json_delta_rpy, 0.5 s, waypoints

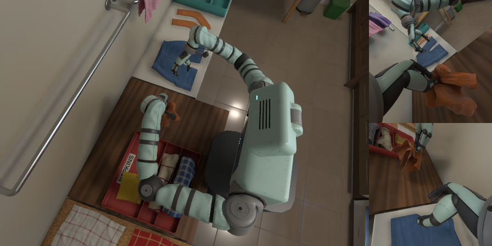R 455 -348 141, -16 10 -98, 73 68 -5, 52, tips 13 7 104, 18 72 105, 3 72 105. L 471 -122 160, -3 -1 -100, -14 99 -1, 0, tips 18 -42 101, 17 -52 105, 4 -29 99. Base. Camera 315 278 1024, 4 -38 -92, -95 -31 8

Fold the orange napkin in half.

{"right": {"position": {"x": 2.3, "y": 11.8, "z": 17.6}, "rotation": {"roll": 5.9, "pitch": 11.6, "yaw": -8.3}, "thumb": {"thumb_x": 0.0, "thumb_y": -0.4, "thumb_z": 0.0}, "index": {"index_x": 0.0, "index_y": 0.2, "index_z": 0.0}, "middle": {"middle_x": 0.0, "middle_y": 0.2, "middle_z": 0.0}}, "left": {"position": {"x": 3.4, "y": 20.9, "z": 19.8}, "rotation": {"roll": -0.8, "pitch": 2.5, "yaw": 11.0}, "thumb": {"thumb_x": 0.3, "thumb_y": -25.4, "thumb_z": -17.1}, "index": {"index_x": 0.1, "index_y": 25.1, "index_z": -12.4}, "middle": {"middle_x": 0.5, "middle_y": 0.6, "middle_z": -1.5}}, "base": {"forward": 0.2, "left": 0.0, "turn_left": 0.0}}
